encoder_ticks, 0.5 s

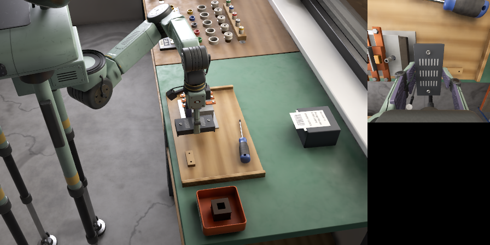R joints -36 103 68 127 66 99 92, 526 -177 91, 0 -1 -100, -13 -99 1, 57. Torso joints 602. Base. Camera 219 -1094 1012, 20 69 -69, 96 -30 -1
1635,3215,2816,3493,2803,3174,3099,57,602,0,0,2048

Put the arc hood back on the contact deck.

1533,3304,2750,3431,2707,3195,2835,53,602,0,0,2048
